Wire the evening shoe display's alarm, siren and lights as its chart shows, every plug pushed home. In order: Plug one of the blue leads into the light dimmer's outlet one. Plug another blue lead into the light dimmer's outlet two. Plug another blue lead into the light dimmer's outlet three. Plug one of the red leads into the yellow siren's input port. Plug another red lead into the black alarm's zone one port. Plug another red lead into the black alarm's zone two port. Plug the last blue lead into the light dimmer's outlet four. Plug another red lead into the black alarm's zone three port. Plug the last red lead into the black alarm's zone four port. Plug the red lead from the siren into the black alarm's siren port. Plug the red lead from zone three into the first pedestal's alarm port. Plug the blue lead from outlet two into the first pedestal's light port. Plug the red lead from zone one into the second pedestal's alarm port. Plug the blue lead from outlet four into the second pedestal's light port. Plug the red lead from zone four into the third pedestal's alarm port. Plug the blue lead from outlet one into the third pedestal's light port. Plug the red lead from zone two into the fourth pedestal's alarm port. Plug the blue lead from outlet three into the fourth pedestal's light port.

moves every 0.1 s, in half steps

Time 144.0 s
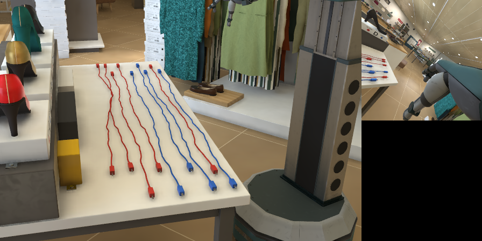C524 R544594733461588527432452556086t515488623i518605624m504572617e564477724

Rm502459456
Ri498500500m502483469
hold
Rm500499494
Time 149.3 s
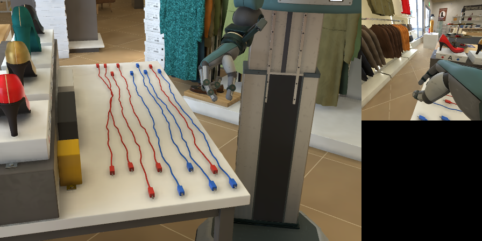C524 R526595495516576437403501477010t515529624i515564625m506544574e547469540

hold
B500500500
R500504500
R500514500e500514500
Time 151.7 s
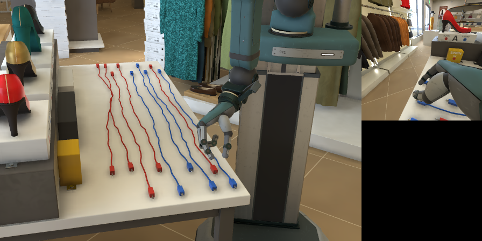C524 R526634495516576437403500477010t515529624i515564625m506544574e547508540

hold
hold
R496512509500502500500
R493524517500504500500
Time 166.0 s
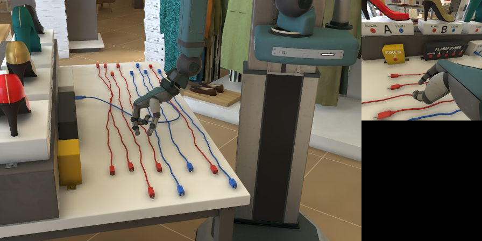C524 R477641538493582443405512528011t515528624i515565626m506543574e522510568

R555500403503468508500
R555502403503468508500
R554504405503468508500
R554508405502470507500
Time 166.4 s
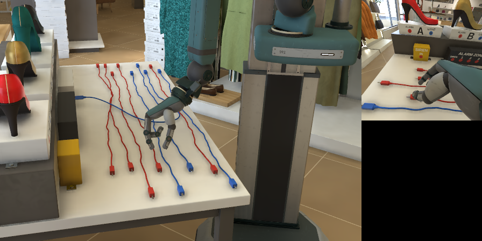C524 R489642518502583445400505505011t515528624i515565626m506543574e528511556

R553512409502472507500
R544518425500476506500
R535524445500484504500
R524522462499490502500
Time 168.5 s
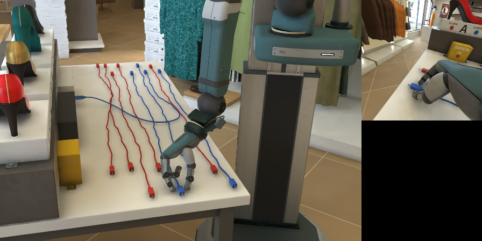C524 R502656491512586450403500477010t515529624i515564626m506543574e534526539

Rt500504500i501493499
Rt500504500i501493499
Rt500504500i501494500
Rt500502499i500497499
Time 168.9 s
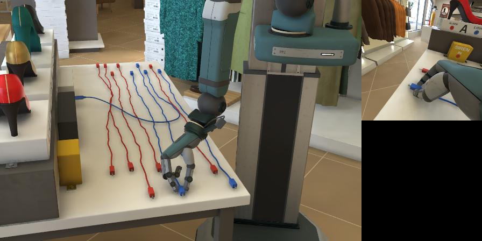C524 R503656491512586450403500477003t515533625i516558626m506543574e534526539

Rt500509497i501491496m500500497
Rt501515495i502485493
R500500500t502516495i503485494m500500497
R499482502t501517494m500500497
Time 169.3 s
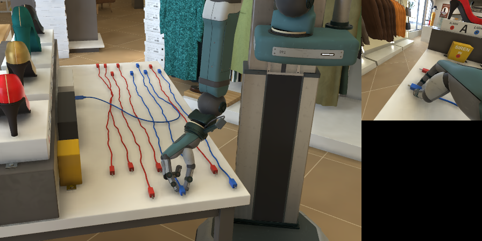C524 R503656491512586450403500477002t516533624i516556625m506544572e534526539

R497460503t501514496i502488496m500500497
R486444518501506498500t501508498i501493498m500500497
R472440538500512496500t501506499i500494498m500500497
R455450560500520496500m500500497
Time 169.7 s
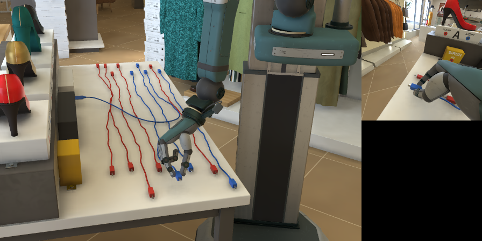C524 R499645495511585449402501481002t515533624i516557626m506544568e535516544

R442464576498526493500t501507498i501492497m500500497
R438476587498528493500t501510497i501491497m500500497
R438486592498528493500t502512496i502489496m500500497
R441492595498530493500t501513496i502488496m500501498
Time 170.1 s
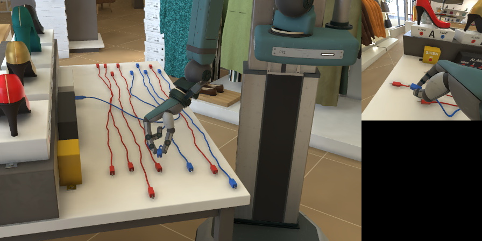C524 R487639513504584446400506502002t515534624i516557625m506544564e530509556

R444492598498530493500t502514495i503486494
R448496604498530493500t501512496i502487495m500501499
R450498605498532493500t501514495i502486494
R453500604497532492500t502516495i502485494
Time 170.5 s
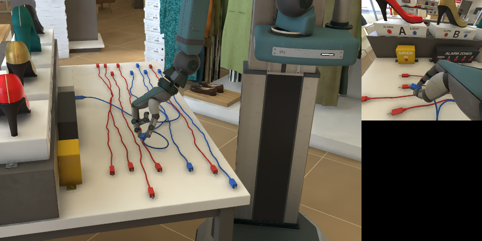C524 R475638534497583445404512524002t515534624i516556625m506545563e524507568

R456502607497532492500
R458502608497532492500
R458502608497532492500
R458504608497532492500
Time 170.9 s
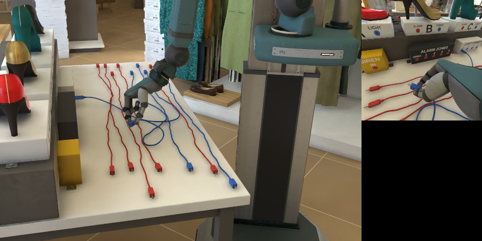C524 R466638556488582444414519546002t516534624i516556625m506545563e520506580

R458504608497532492500
R458502608495532491500
R458502608494532493500
R459502609496532494500
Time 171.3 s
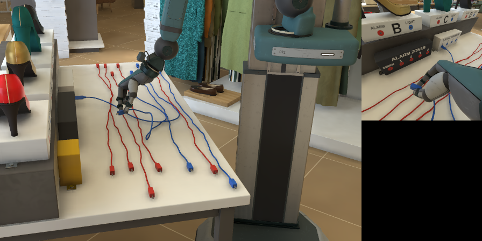C524 R456639578479581445429526565002t516534624i516556625m506545563e517507593

R459502609496530494500
R459502609496530494500
R459504609496530494500
R460504607495528496500
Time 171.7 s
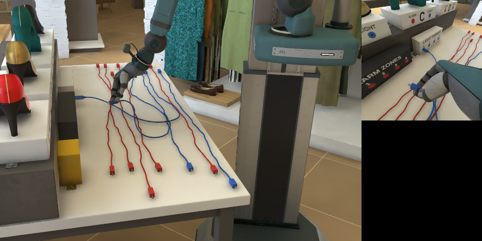C524 R447640601471580447446532578002t516534624i516556625m506545563e516510605

R460502607495526496500
R462502608495526496500
R460502607495526496500
R458504606495524496500
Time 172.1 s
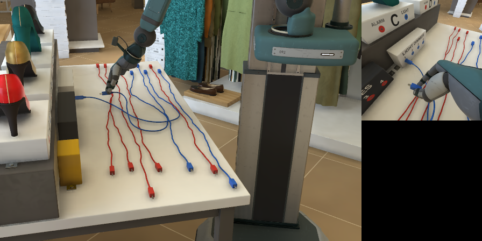C524 R438640623463578450464537585002t516534624i516556625m506545563e515514615

R455506605495522496500
R448512600496520499500
R442518589496516499500
R441524556496510499500
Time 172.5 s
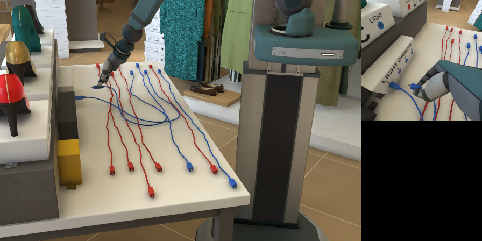C524 R426643644458578453478541588002t516534624i516556625m506545563e512525624

R447526526498504499500
R460522508
R472516500
R484510498
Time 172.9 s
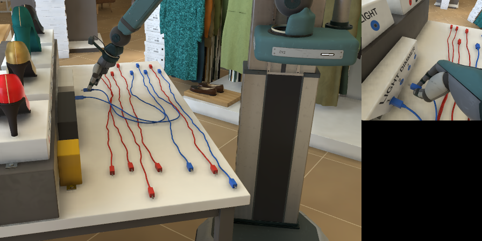C524 R416648647458578453479543588002t516534624i516556625m506545563e509536625

R493506497500500500500t501511497i502490497
Rt500506498i501494498
hold
R500500500
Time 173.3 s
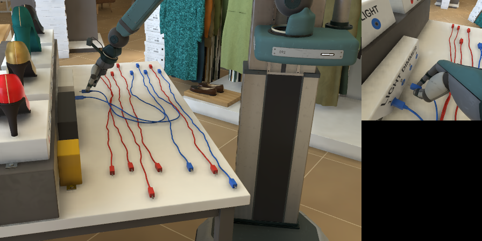C524 R416649646458577453479543588003t515533624i516557625m506545563e509538625

hold
R498500499
R494504500
R487508499
R486508499500498500500
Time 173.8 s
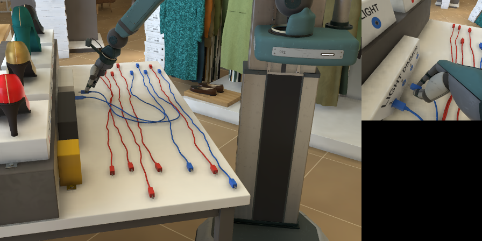C524 R414650646458577452479543588003t515533624i516557625m506545563e508540625

R486502497
R490500498
R492498499
R490498498498502499500
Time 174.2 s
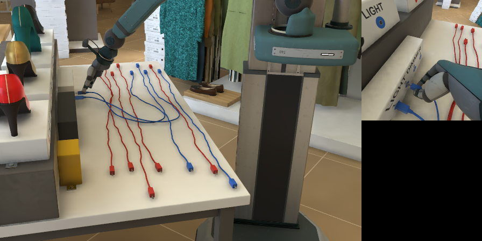C524 R411650646459577452479543588003t515533624i516557625m506545563e508542625

R493500497497504497500
hold
R498500499500500500500t502509498i501492498
Rt502510497i501490497
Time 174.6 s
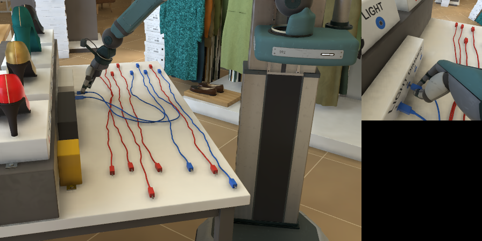C524 R411650646459577452481544587003t515534624i516557625m506545563e508544624

Rt502512497i502488496
Rt503516495i503483493
R495500496498502499500t504524490i505475488m500500501
R491498494497504497500t504527488i505473486
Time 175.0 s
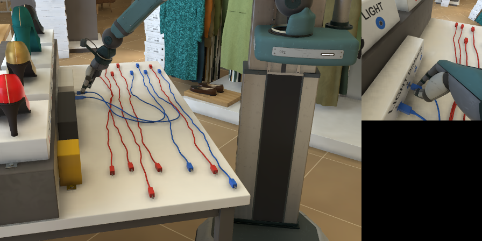C524 R411650645459577452481545587002t515535624i516556625m506545563e507544624

R488498493493506495500t505528488i506472486
R484498492493508495500t505527488m500500499
R482498491493508495500
R482496491495506496500
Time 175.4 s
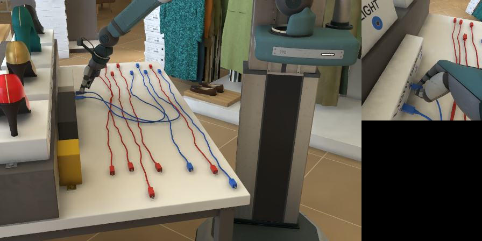C524 R409650645459577450488550586000t513536623i516557626m506545563e507547624

R482498491
R486500492498502499500
R487498490498502499500
R487498489498502499500
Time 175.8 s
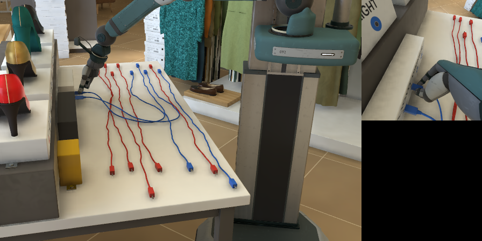C524 R408650645460577450492552585000t513537623i516558626m506545562e507550624

R488498493503496503500t506525489i506470485
R489498496507490509500
R494500498509490510500
R500500500508492507500
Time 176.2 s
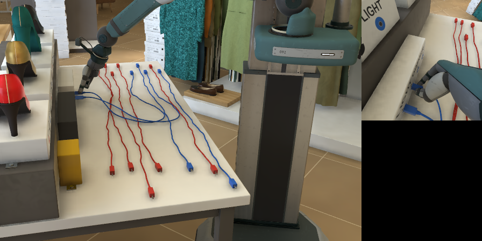C524 R408650645459577450486548586000t513537623i516558626m506545562e507548624

R502500501508492507500
R504500501508492507500
R504500501505494504500
Rt501520493i504477490
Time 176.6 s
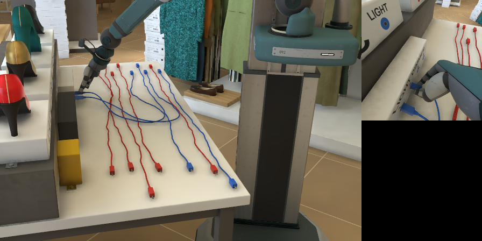C524 R409650645459577452479544588000t516536623i516557626m506545562e507545624

Rt500517494i504480492
R502500501t499511497i502486495
Rt499514495i499482493
Rt499518493i497480491
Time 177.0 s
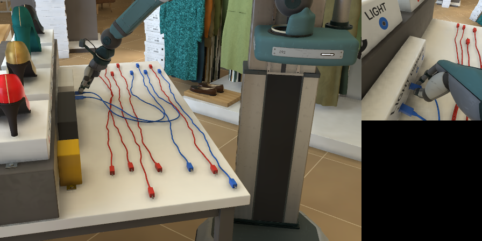C524 R409650645459577452479544588002t515535624i518557626m506545562e507545624

Rt501512496i501488495
R501500498t502502500i504497500
R499500497t502498500i504502500
Rt501496500i502504500
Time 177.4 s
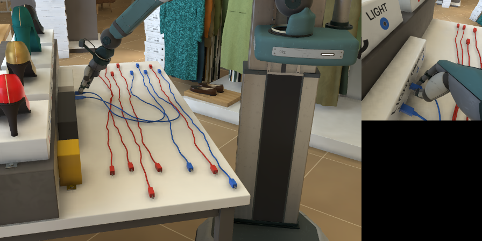C524 R409650645459577452479544588004t515533624i519558626m506545562e507545624

R501494503t501494500i502507500m500499502
R510480513500502500500i498507500m500499506
R525464514t500498500i497504500
R541456505502502501500i496501499m500500506
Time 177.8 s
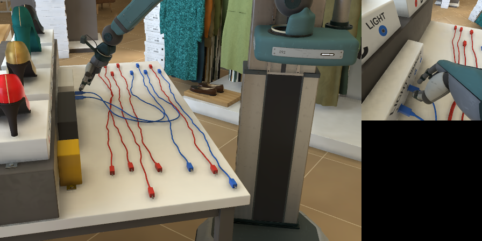C524 R411646647458577452480544588012t516528624i519566626m506544567e508540625

R555460485501500503500i497499499m500500506
R565474455501494503500
R570488431503490503500
R570496420503488503500m500500502
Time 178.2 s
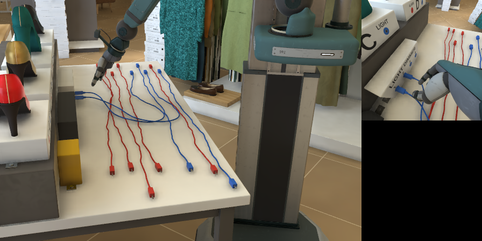C524 R425640639457577452476541588011t516528624i516565625m506544573e512522622

R569500417503486503500
R567502417503484503500
R568502415503484503500
R568502415503484503500
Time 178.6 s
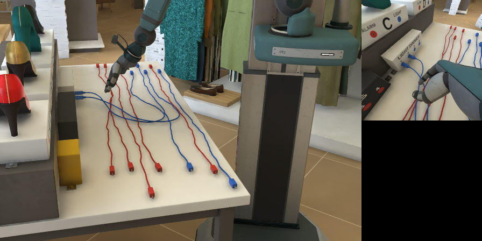C524 R440640622460577450465538586011t516528624i516565625m506544574e515513615

R568502415502482505500
R568502415504482506500
R568502415504480506500
R568502415502480505500
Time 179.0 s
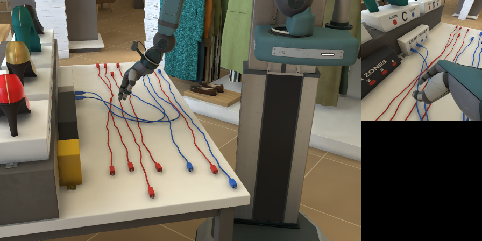C524 R455640604464577447452533581011t516528624i516565625m506544574e517508607

R568502415502480505500
R566502414502478507500
R566502414503476508500
R568502415503476508500
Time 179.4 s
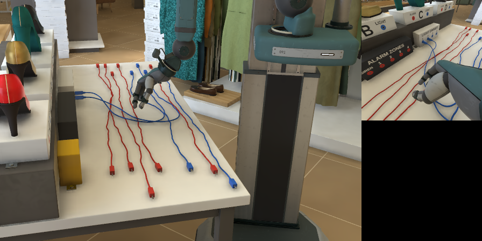C524 R470640587469576443438529573011t516528624i516565625m506544574e518506597

R568502415502474507500
R568502415502474507500
R568502415501472509500
R569502413501470509500
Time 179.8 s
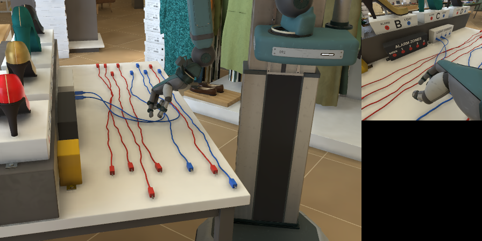C524 R485641569476576439423523559011t516528624i516565625m506544574e518508585

R569502413500470506500
R568502415500470506500
R568500415499468508500
R569502413499466508500
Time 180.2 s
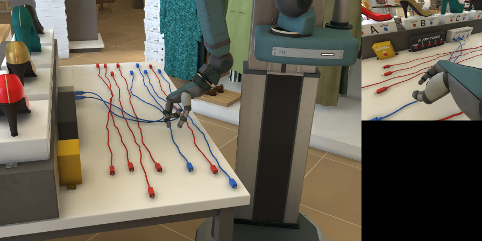C524 R500641552486575436410518540011t516528624i516565625m506544574e520511570

R569502413499466508500
R570502416498466506500
R570502416498466506500
R568502415498466506500
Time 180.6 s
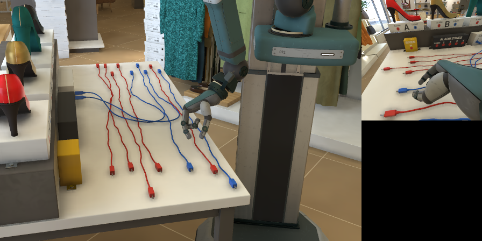C524 R515641534499575433402513516011t516528624i516565625m506544574e527515554

R568504415498466506500
R570510416498466506500
R565514422496470505500
R553520435497476503500
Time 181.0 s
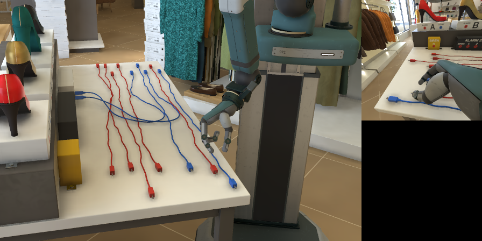C524 R530643517512574434401508492011t516528624i516565625m506544574e537518540

R541524451499482502500
R527522470499488502500
R517516483497494501500
R511510489498496499500
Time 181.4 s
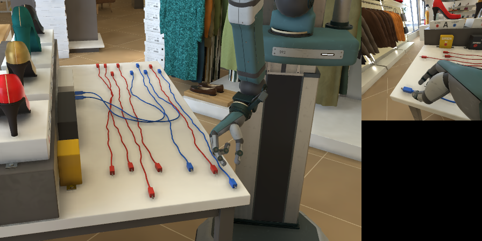C524 R536648510517573434402507482011t516528624i516565625m506544574e542524534

R505506493500498500500
hold
hold
R497508490499498504500
